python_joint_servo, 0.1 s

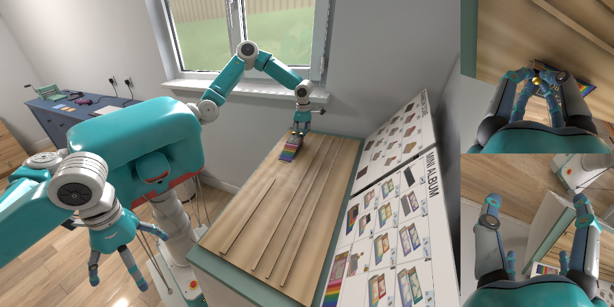R joints 88 46 -47 98 -84 115 162, 456 -163 208, -1 -1 -100, 0 100 -1, 126, tips 0 -73 123, 72 0 123, 0 72 123, -72 0 123. L joints 35 127 -69 100 124 -57 159, 245 664 68, -1 0 -100, 100 1 -1, 13, tips 0 14 124, 14 0 124, 0 -13 124, -13 0 124. Torso joints 325. Base. Camera 814 -109 611, -70 44 -56, 60 79 -13
right.servo_j([1.529, 0.799, -0.815, 1.706, -1.468, 2.005, 2.820])
right.gripper.move(0.126)
right.move_thumb(0.000, -0.073, 0.123)
right.move_index(0.072, 0.000, 0.123)
right.move_middle(0.000, 0.072, 0.123)
right.move_ring(-0.072, 0.000, 0.123)
left.servo_j([0.614, 2.222, -1.207, 1.744, 2.167, -0.999, 2.778])
left.gripper.move(0.013)
left.move_thumb(0.000, 0.014, 0.124)
left.move_index(0.014, 0.000, 0.124)
left.move_middle(0.000, -0.013, 0.124)
left.move_ring(-0.013, 0.000, 0.124)
torso.move(0.325)
base.move(0.000, 0.000, 0.000)

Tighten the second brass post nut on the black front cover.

left.servo_j([0.614, 2.222, -1.207, 1.745, 2.166, -0.999, 2.779])
left.gripper.move(0.000)
left.move_thumb(0.000, 0.009, 0.120)
left.move_index(0.003, 0.000, 0.118)
left.move_middle(0.000, -0.005, 0.119)
left.move_ring(-0.004, 0.000, 0.119)
